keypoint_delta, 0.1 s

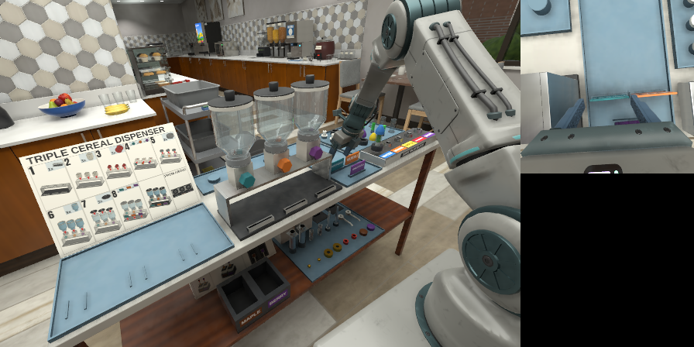R 274 426 826, -19 94 29, 85 1 53, 84. Base. Camera 502, -4 50 86, 100 7 0

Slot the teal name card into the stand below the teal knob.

R502511504499498501498498503 B500500500
